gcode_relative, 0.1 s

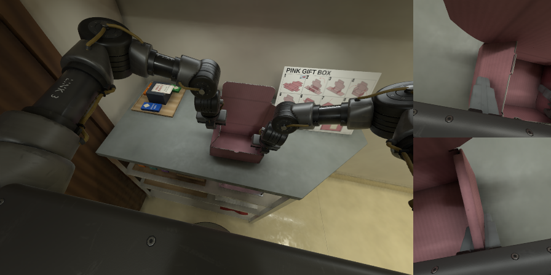R 555 -156 21, 31 0 -95, 0 -100 0, 9. L 555 68 133, 32 -8 -94, -1 -100 8, 0. Base. Head 11 54. Camera 121 14 653, 57 12 -81, 20 -98 0

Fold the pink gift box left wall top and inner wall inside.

T1 G91 G1 X0.0 Y0.0 Z0.0 A0.0 B0.0 C0.0 S0.0
T2 G91 G1 X0.0 Y0.0 Z0.0 A0.0 B0.0 C0.0 S0.4
